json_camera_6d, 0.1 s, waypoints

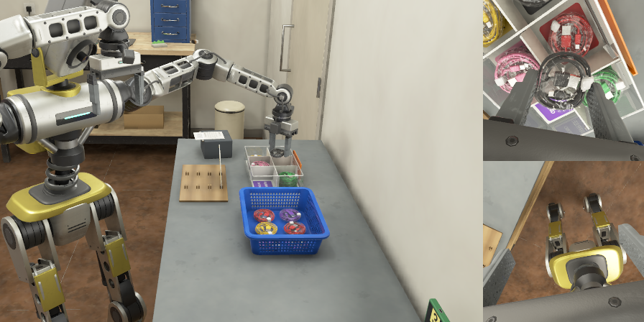R -297 -138 1219, -3 91 41, -69 28 -67, 110. L 135 -36 1794, -3 91 41, 78 28 -57, 52. Base. Camera 805, 4 -91 -41
{"right": {"position": [-0.297, -0.138, 1.219], "rotation": [0.723, 0.307, -0.619, -0.690, 0.276, -0.669], "gripper": 0.110}, "left": {"position": [0.135, -0.036, 1.794], "rotation": [0.630, -0.296, 0.718, 0.775, 0.281, -0.565], "gripper": 0.052}, "base": [0.000, 0.000, 0.000]}

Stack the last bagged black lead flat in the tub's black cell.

{"right": {"position": [-0.297, -0.138, 1.218], "rotation": [0.723, 0.307, -0.620, -0.690, 0.275, -0.669], "gripper": 0.110}, "left": {"position": [0.141, -0.059, 1.844], "rotation": [0.634, -0.294, 0.716, 0.773, 0.286, -0.566], "gripper": 0.052}, "base": [-0.001, 0.000, 0.000]}
